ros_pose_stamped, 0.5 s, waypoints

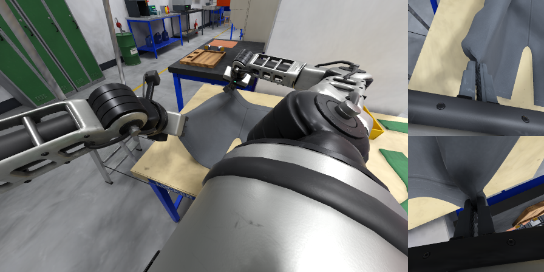R 323 -708 97, 33 -54 -77, 94 24 24, 7. L 313 -284 156, 17 -68 -71, -97 -24 0, 4. Base. Head -57 46. Camera 83 -68 424, 38 -59 -72, -84 -54 0
right_pose: {position: {x: 0.3230, y: -0.7076, z: 0.0974}, orientation: {x: 0.607, y: 0.719, z: -0.107, w: 0.322}}
right_gripper: {position: 0.0066}
left_pose: {position: {x: 0.3130, y: -0.2835, z: 0.1555}, orientation: {x: 0.729, y: -0.571, z: 0.297, w: 0.234}}
left_gripper: {position: 0.0044}
base: {forward: 0.0000, left: 0.0000, turn_left: 0.000}
head: {pan: -0.998, tilt: 0.800}

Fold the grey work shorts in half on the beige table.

right_pose: {position: {x: 0.2840, y: -0.7305, z: 0.0972}, orientation: {x: 0.637, y: 0.691, z: -0.122, w: 0.320}}
right_gripper: {position: 0.0074}
left_pose: {position: {x: 0.3087, y: -0.3066, z: 0.1553}, orientation: {x: 0.704, y: -0.599, z: 0.290, w: 0.246}}
left_gripper: {position: 0.0015}
base: {forward: -0.0179, left: -0.0001, turn_left: 0.068}
